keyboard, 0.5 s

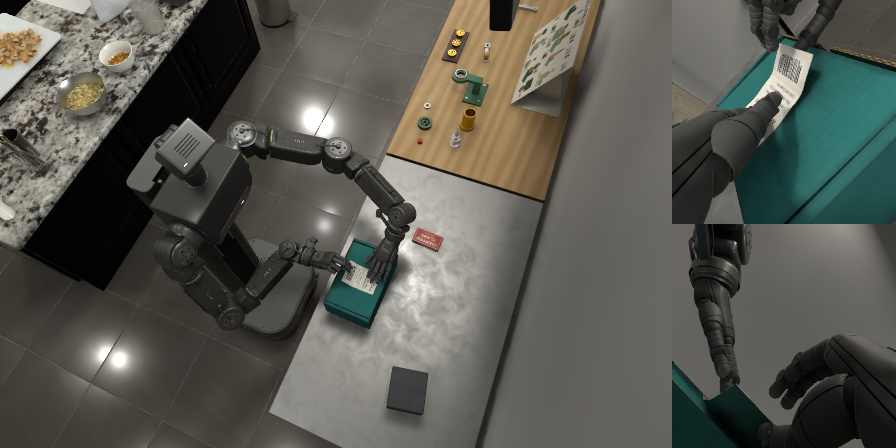R -87 1411 510, 78 44 -44, 46 -89 -8, 20, tips 13 23 104, 20 55 105, 5 55 105, -8 34 56, -18 33 50. L 30 1455 557, -1 100 -3, 52 3 85, 24, tips 47 -87 63, 22 -119 84, 4 -128 86, -15 -121 83, -33 -104 71. Base. Camera 1549, -8 90 43, 100 9 0

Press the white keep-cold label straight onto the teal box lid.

R> w1 thumb 0 1 1 L> a23 f2 w12 index 1 -2 -2 middle 0 -2 -2 ring 0 -1 0
